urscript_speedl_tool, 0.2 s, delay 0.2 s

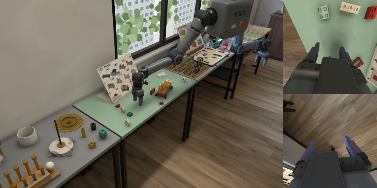R 1198 1002 2123, 0 100 0, 34 0 -94, 94. L -24 1011 1448, 0 100 0, -53 0 85, 67. Base. Camera 1080, 0 54 84, 100 0 0

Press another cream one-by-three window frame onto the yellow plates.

speedl(in_tool([0.000, 0.000, 0.000, 0.00, 0.00, 0.00]), a=5) # right
rq_move(0) # right
speedl(in_tool([0.000, 0.000, 0.000, 0.00, 0.00, 0.00]), a=5) # left
rq_move(73) # left
set_base([-0.154, 0.232, 0.00])
